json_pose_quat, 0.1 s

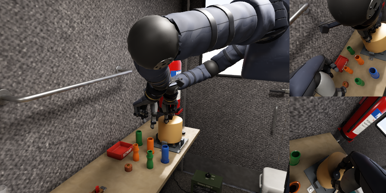R 459 16 913, 0 0 -100, 49 -87 0, 11, tips 15 28 124, 15 64 125, 7 45 64, -10 42 57, -22 41 51. L 423 223 978, 0 0 -100, -92 39 0, 29, tips 15 -17 124, 15 -77 125, 6 -44 74, -10 -40 66, -21 -39 60. Base. Camera -20 852 1305, 57 -78 -27, -81 -58 -2
{"right": {"position": [0.459, 0.016, 0.913], "rotation": [0.001, -0.967, -0.256, -0.001], "gripper": 0.011, "thumb": [0.015, 0.028, 0.124], "index": [0.015, 0.064, 0.125], "middle": [0.007, 0.045, 0.064], "ring": [-0.010, 0.042, 0.057], "little": [-0.022, 0.041, 0.051]}, "left": {"position": [0.423, 0.223, 0.978], "rotation": [0.001, -0.551, 0.834, 0.000], "gripper": 0.029, "thumb": [0.015, -0.017, 0.124], "index": [0.015, -0.077, 0.125], "middle": [0.006, -0.044, 0.074], "ring": [-0.010, -0.040, 0.066], "little": [-0.021, -0.039, 0.060]}, "base": [0.000, 0.000, 0.000]}

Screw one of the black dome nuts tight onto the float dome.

{"right": {"position": [0.458, 0.016, 0.913], "rotation": [0.001, -0.969, -0.247, -0.001], "thumb": [0.015, 0.027, 0.124], "middle": [0.007, 0.044, 0.064], "ring": [-0.010, 0.041, 0.058], "little": [-0.021, 0.041, 0.052]}, "left": {"position": [0.423, 0.223, 0.977], "middle": [0.007, -0.043, 0.075]}}
